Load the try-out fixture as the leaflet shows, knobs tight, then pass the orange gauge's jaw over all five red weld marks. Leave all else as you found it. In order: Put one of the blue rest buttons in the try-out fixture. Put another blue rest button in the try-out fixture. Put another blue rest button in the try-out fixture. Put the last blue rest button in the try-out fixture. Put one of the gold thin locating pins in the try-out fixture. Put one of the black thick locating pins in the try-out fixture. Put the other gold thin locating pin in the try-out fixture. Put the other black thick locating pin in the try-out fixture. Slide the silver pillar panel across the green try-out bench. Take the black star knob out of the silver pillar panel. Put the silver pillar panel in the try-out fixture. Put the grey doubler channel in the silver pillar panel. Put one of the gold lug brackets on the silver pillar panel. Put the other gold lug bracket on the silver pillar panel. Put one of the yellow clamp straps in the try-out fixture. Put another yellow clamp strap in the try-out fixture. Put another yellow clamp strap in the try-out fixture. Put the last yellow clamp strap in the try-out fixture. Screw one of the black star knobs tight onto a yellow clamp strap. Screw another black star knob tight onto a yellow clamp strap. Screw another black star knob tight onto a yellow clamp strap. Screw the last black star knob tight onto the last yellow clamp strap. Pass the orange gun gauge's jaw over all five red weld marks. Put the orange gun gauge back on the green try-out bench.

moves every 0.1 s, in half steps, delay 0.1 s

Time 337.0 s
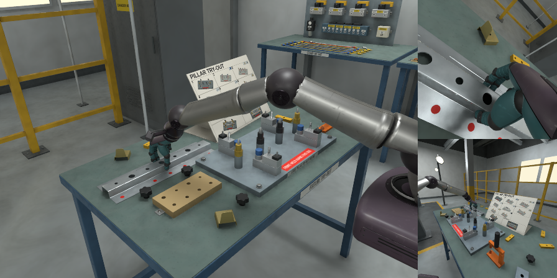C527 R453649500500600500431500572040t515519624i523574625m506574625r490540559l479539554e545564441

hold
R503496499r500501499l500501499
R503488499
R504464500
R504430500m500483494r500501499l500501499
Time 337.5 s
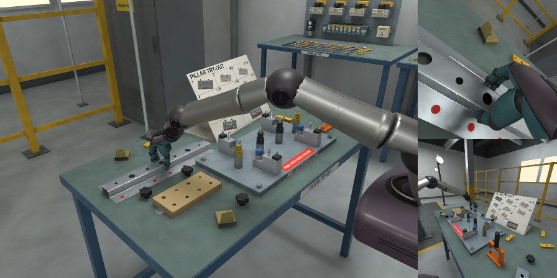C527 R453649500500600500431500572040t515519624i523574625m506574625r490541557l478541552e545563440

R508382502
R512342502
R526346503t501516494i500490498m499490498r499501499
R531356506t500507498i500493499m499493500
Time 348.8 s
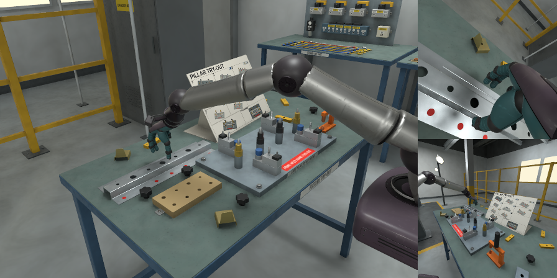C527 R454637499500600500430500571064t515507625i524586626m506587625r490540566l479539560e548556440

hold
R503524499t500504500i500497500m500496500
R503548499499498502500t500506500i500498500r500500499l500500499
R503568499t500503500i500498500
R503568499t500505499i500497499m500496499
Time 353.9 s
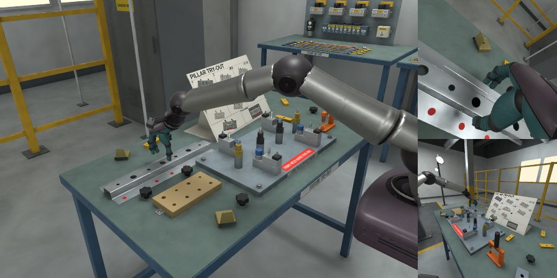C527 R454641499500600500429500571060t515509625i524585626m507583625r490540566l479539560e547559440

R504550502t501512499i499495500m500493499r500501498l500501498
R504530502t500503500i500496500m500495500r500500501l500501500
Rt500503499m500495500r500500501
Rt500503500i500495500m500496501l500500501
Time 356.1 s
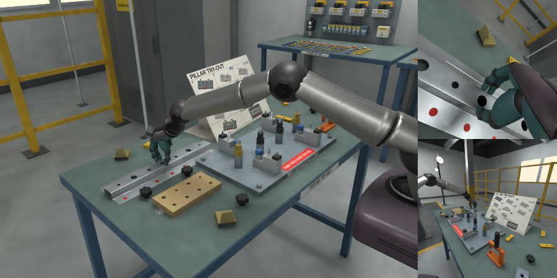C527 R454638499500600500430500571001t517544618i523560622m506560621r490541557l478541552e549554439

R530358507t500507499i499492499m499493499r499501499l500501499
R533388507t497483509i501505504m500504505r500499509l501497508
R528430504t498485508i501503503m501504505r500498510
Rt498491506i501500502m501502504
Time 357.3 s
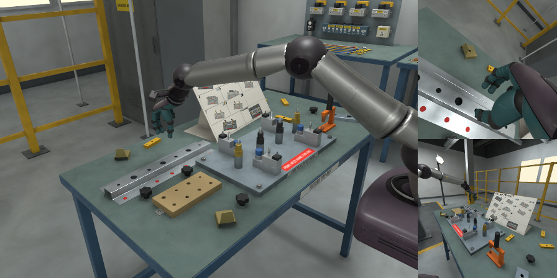C527 R458621500501600500429500571053t515512625i524580626m506581626r490540566l479539560e553548439

R481596494501498503500
R487568495
hold
hold
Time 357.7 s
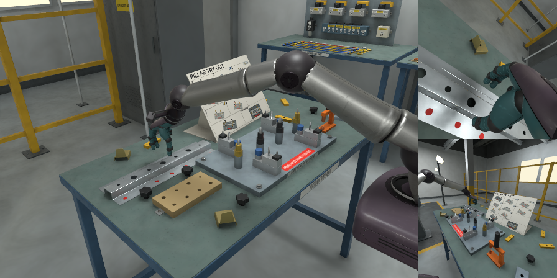C527 R454636499500600500429500570064t515507625i524586626m506586626r490540566l479539560e549555440

R503502499
hold
hold
R503522499t500502500m500497500
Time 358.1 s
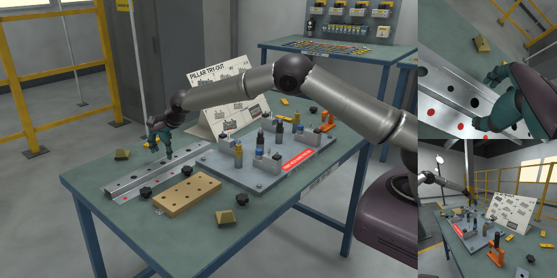C527 R454637499500600500429500570064t515507625i524586626m506586626r490540566l479539560e549555440

R502546501t500504500i500497500
R503566499498500499500m500497500
R502568501t500504500m500495500
R503550499t500504500i500496500m500495500
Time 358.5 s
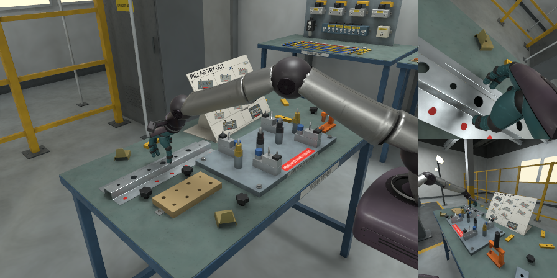C527 R454644499500600500429500570058t515510625i524584626m506583626r490540566l479539560e547559440

R504530500t500504500m500495500
R504512500t500504500i500496500m500494500
Rt500504500i500495500m500494500
Rt500504500i500494500m500494500
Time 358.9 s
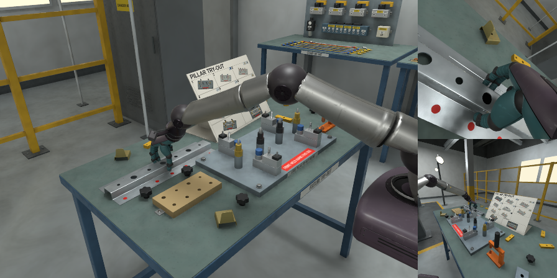C527 R454649499500600500429500570048t515515625i524580626m506576626r490540566l479539560e546561441

Rt500504500i500494500m500500499
Rt500500499i500493499
Rt500506499i499495499m500495499r500500499
Rt501518497i499490498m500488498r500500497l500501498
Rt502529493i498485497m499484496l501500497
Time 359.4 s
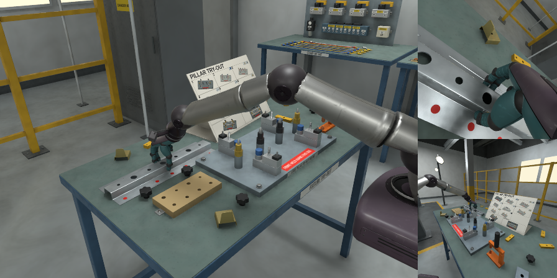C527 R454649499500600500429500570042t515518624i524575626m506575625r490540566l479539560e546561441

Rt502531491i498483496m499483494r500500497l501500497
Rt502531491i498482496m499482494r500500497l501500497
Rr500500497
Rr500500497l500500498
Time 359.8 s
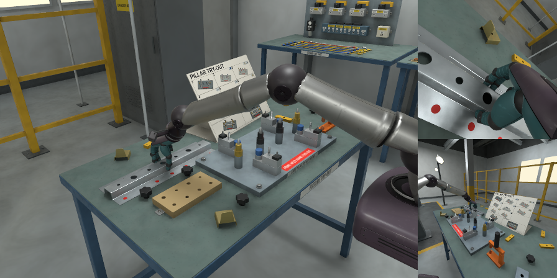C527 R454649499500600500429500570040t515519624i524574626m506574625r490540562l479539556e546561441

Rr500500497l500500498
R503496499
R503488499r500501498l500501498
R503464499
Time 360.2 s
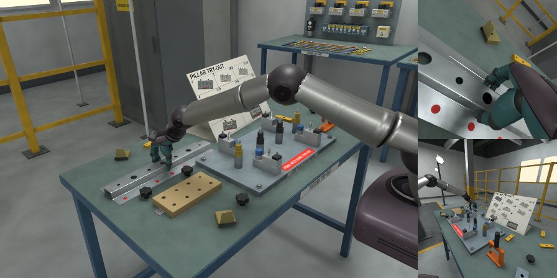C527 R454649499500600500429500570040t515519624i524574626m506574625r490540559l479539553e546561441

R504432500
R508382502r499501499l500501499
R512340502
R523342504t502518493i499489497m500489497r500501499l500501499
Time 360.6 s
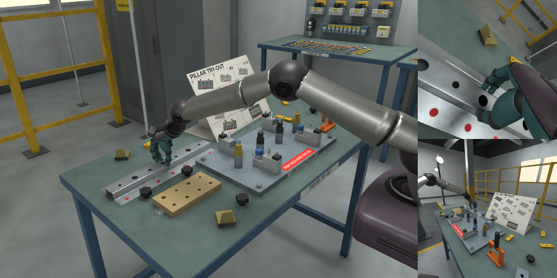C527 R454638499500600500429500570002t516543618i522559623m505560621r490541557l478541552e550554440

R531356506t501508498i500492498m500493499r500501499l500501499
R535388508t498484508i502504503m501504505r500499509l501498508
R528430506t498486508i501504503m501504505
Rt498490506i501502502m501502504
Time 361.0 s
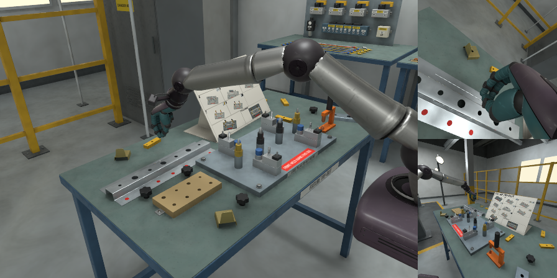C527 R459617500500600500429500570001t516542621i523558624m506557623r490540561l479540556e556544439

Rt500501502i500497501m500497502l500500502
Rt500506500i500496500m500495500
R503498499t500503500i500499500m500499500
R501514498t500484500i500514500m500516500
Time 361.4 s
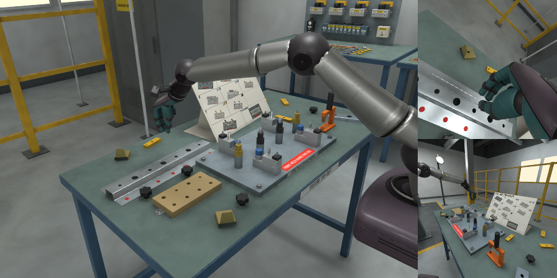C527 R459615500500600500429500570001t515539625i524557625m506554625r490540566l479539560e556543439

R495538497t500471500i500522500m500526500
R487570495500498500500t500471499i500525500
R481598494500496500500t500482499i500517500m500517500
R479602493m500509500
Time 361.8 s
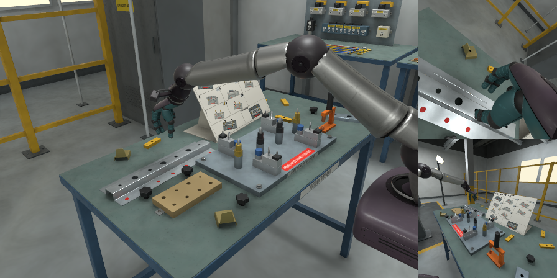C527 R458621500500600500428501570053t515512625i524581626m507579626r490540566l479539560e554548440

R482596492502496501500
R488566493
R495536497
hold
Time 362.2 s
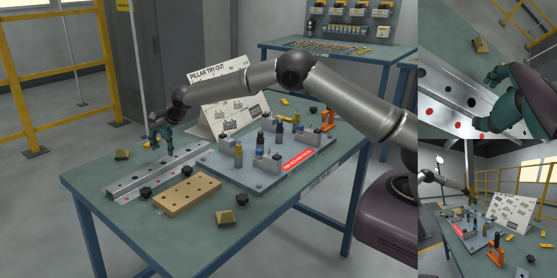C527 R455636498500600500427500568064t515507624i524586626m507586626r490540566l479539560e550554440

hold
hold
R503524499t500502500m500499500
R503548499t500508500i499498500m500497499l500500499
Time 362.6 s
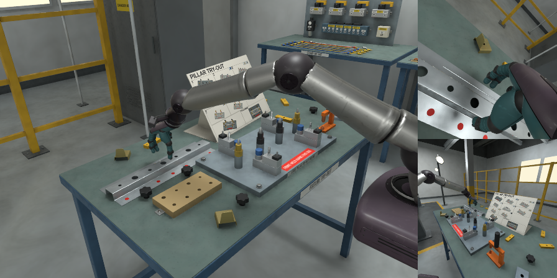C527 R455637499500600500427500568064t515507624i524586626m507586626r490540566l479539560e549555440

R503568499497500501500t500503500i500496500m500497500l500499500
R503568499t500506500i500497500m500497500l500500499
R503550499i500497500m500496500l500500501
R503530499t500504500i500495500m500495500
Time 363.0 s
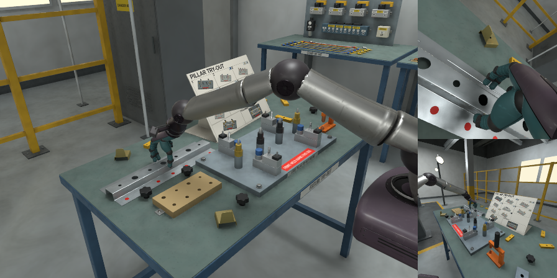C527 R455648498500600499427500568053t515514624i524583626m507582625r490540566l478539559e547560441

Rt500504500m500495500
Ri500495500m500495500
Rt500503500i500495500m500495500
Rt500503500i500494500m500498500
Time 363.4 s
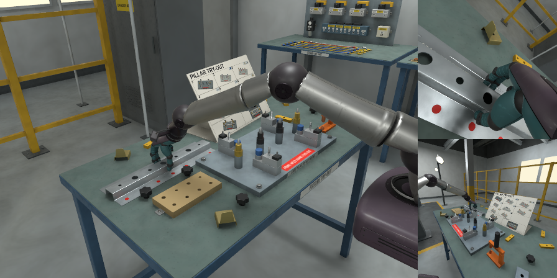C527 R454649498500600499427500568044t515517624i524576626m507576626r490540566l478539560e547561441

Rt500499500i500497500m500501500
Rt501511498i499494499m500494498r500500499l501500499
Rt502523495i499489498m499488497r500500497l501500497
Rt502531491i498484496m499484495
Rr500500497l501500497
Rt503531491i499483496m500484495r500500497l501500497
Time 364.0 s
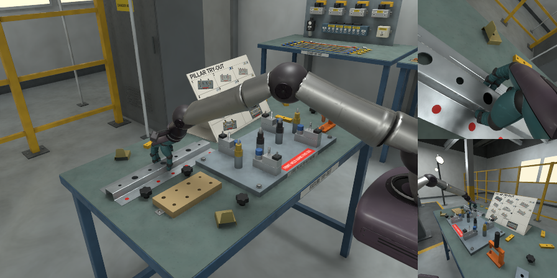C527 R454649498500600499427500568040t515520624i523575625m506575625r490540563l479539557e547561441

Ri499483496
Rr500500497l500500498
Rl500500498
R503496499r500501497l500500498
R504488500
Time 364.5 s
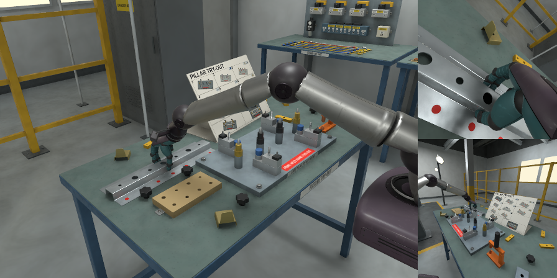C527 R454649498500600499427500568040t515520624i524574625m507575625r490540559l479539554e547561441

R504464500r500501498l500501499
R504432500
R508388502
R511352504r500501499l500501499
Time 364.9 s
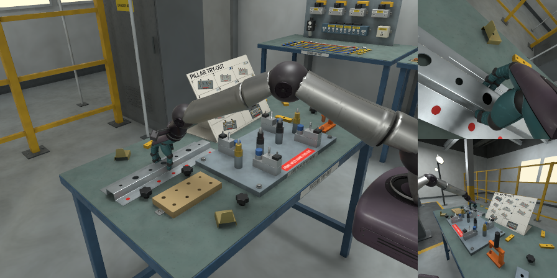C527 R455645498500600499427501568032t515524624i524571625m507571624r490541557l479540552e549556441

R525356505t501516494i499490498m499490498
R528362506t500507498i499493499m499493499r499501499l500501499
R531386506t497484508i501505503m500504505r500498510l501498508
R523426504t498485508i501503503m501504505r500498510
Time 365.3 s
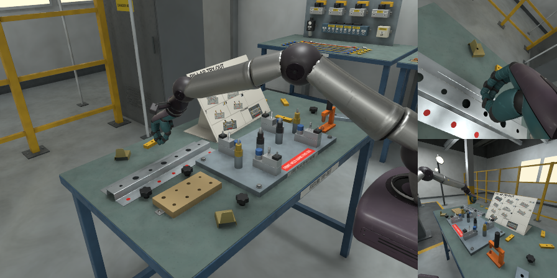C527 R457622499499600500427500568000t517549617i522558623m505555620r490542556l478541551e555545440

Rt498490506i501502502m501502504
Rt500500502i501497501m500497501
Rt500505500i501495500m500495500
Rt500505500i500495500m500495500
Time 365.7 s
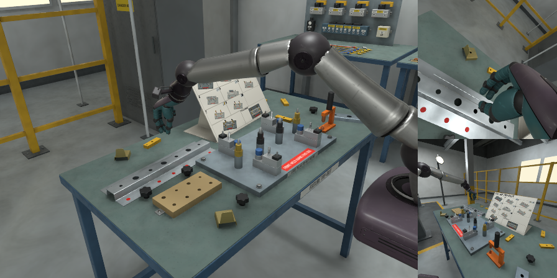C527 R459616500500600499427500568006t515537624i524559626m506558625r490540566l479539559e557543440

Rt500505500i500494500m500495500
Rt500487500i500510500m500512500
Rt500476500i500522500m500523500
Rt500468500i501528500m500527500
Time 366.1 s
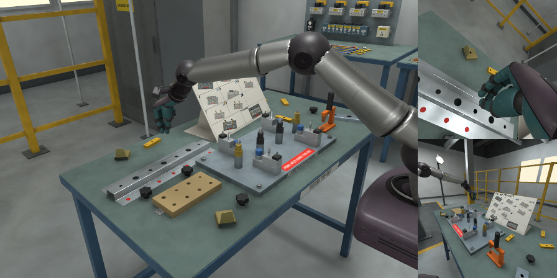C527 R459616500500600499427500568011t515535625i524560626m506560626r490540566l479539559e557543440

Ri500521500m500519500
Rm500511499
hold
Rm500502500
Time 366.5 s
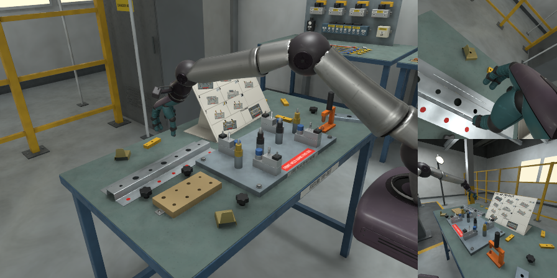C527 R459616500500600499427500568062t515508625i524586626m506585625r490540566l479539559e557543440

R503498499
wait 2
R499522497
R495548497
R489586496500498500500
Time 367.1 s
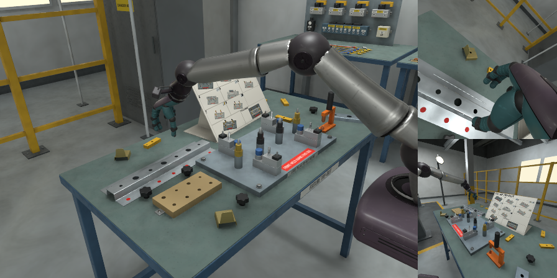C527 R459617500500600499427500568064t515507625i524586626m506586625r490540566l479539559e556544440

R484610496t500504500i500497500m500497500
R483626493502498501500t500506500i499498500r500500499
R483628493502498501500t500503500i500497500r500501500
R489612494t500507499i500497499m500495499r500500499
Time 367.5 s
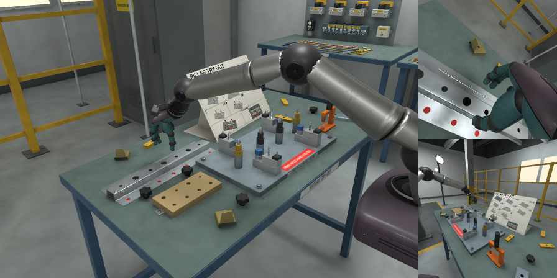C527 R456634499500600500426500568058t515511625i524584626m506584625r490540566l479539559e551553441

R495588497t500503500m500495500r500500501
R501556498t500504500i500495500m500495500
R503532499t500504500i500495500m500496500
Ri500495500m500495500
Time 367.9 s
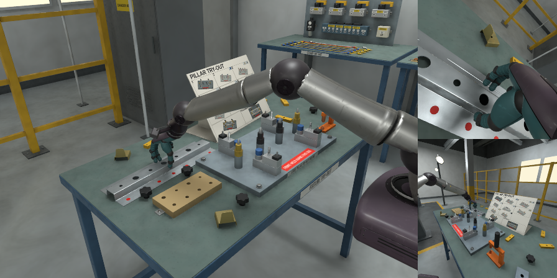C527 R455648498500600500426500567048t515515624i524579625m506578625r490540566l479539559e548559442

Rt500504500i500495500m500495500
Rt500499500i500495500m500501500
Rt500505499i500498500m500497499r500500499
Rt501518497i499493499m500491498r500500497l500501498
Rt502529493i498487498m499486496l500500497
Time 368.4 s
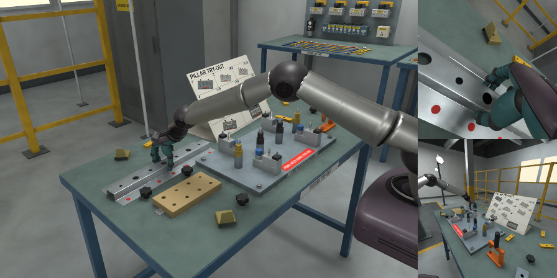C527 R455649498500600500426500567043t515518624i524576625m506576625r490540566l479539559e547560442

Rt503530492i498485497m499485496r500500497l501500497
Rt503531491i498483496m499483495r500500497l501500498
Rr500500497l501501498
Rr500500497l500500498
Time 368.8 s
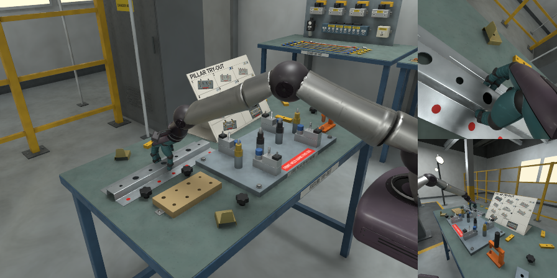C527 R455649498500600500426500567040t515520624i523575625m506575625r490540562l479539556e547560442

Rr500500497l500500498
hold
Rr500501497l500501498
R504496500500500500500
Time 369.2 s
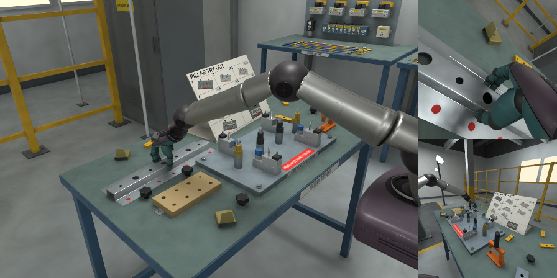C527 R455649498500600500426500567040t515520624i523575625m506575625r491540558l479540553e547560442

R504488500
R504464500r499501499l500501499
R504432500
R504382502
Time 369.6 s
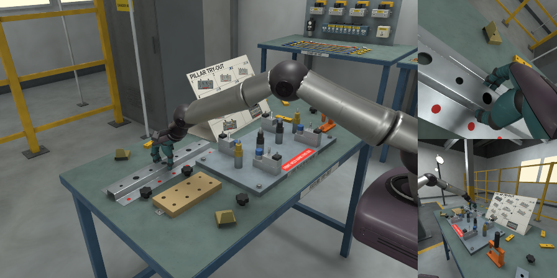C527 R455647498501600500426501567039t515520624i523574625m506574625r490541557l478541551e548558441

R504340500r500502499l500501499
R513332501t501517494i500490498m500490498
R517332502t500507498i500493499m500493499
R520356504t497484508i502504503m501504505r500497510l501497509
